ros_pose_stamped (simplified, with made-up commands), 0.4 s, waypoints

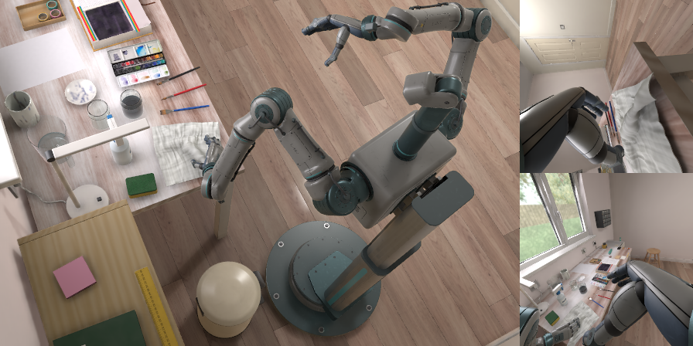R 404 32 1292, 10 70 -71, 99 -11 3, 93, tips 15 -10 122, 21 103 119, 4 105 123, -13 105 119, -28 101 98. L 507 330 823, 77 18 -61, -25 97 -3, 66, tips 15 -7 122, 21 -88 123, 4 -88 123, -13 -89 120, -28 -89 104. Camera -161 803 2404, 28 -33 -90, -61 -79 10
right_pose: {position: {x: 0.4038, y: 0.0317, z: 1.2920}, orientation: {x: -0.684, y: -0.621, z: -0.294, w: 0.246}}
right_gripper: {position: 0.0931}
right_thumb: {thumb_x: 0.0148, thumb_y: -0.0097, thumb_z: 0.1220}
right_index: {index_x: 0.0213, index_y: 0.1034, index_z: 0.1191}
right_middle: {middle_x: 0.0039, middle_y: 0.1051, middle_z: 0.1229}
right_ring: {ring_x: -0.0126, ring_y: 0.1054, ring_z: 0.1195}
right_little: {little_x: -0.0284, little_y: 0.1015, little_z: 0.0984}
left_pose: {position: {x: 0.5072, y: 0.3295, z: 0.8228}, orientation: {x: -0.119, y: 0.890, z: 0.040, w: 0.439}}
left_gripper: {position: 0.0661}
left_thumb: {thumb_x: 0.0148, thumb_y: -0.0069, thumb_z: 0.1222}
left_index: {index_x: 0.0212, index_y: -0.0881, index_z: 0.1228}
left_middle: {middle_x: 0.0038, middle_y: -0.0880, middle_z: 0.1226}
left_ring: {ring_x: -0.0127, ring_y: -0.0887, ring_z: 0.1197}
left_little: {little_x: -0.0277, little_y: -0.0892, little_z: 0.1042}

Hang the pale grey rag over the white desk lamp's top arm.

right_pose: {position: {x: 0.4039, y: 0.0317, z: 1.2919}, orientation: {x: -0.684, y: -0.621, z: -0.294, w: 0.246}}
left_pose: {position: {x: 0.5071, y: 0.3299, z: 0.7657}, orientation: {x: -0.120, y: 0.890, z: 0.040, w: 0.438}}
left_gripper: {position: 0.0666}
left_thumb: {thumb_x: 0.0146, thumb_y: -0.0067, thumb_z: 0.1226}
left_index: {index_x: 0.0214, index_y: -0.0874, index_z: 0.1229}
left_middle: {middle_x: 0.0038, middle_y: -0.0882, middle_z: 0.1224}
left_ring: {ring_x: -0.0127, ring_y: -0.0889, ring_z: 0.1197}
left_little: {little_x: -0.0275, little_y: -0.0893, little_z: 0.1041}
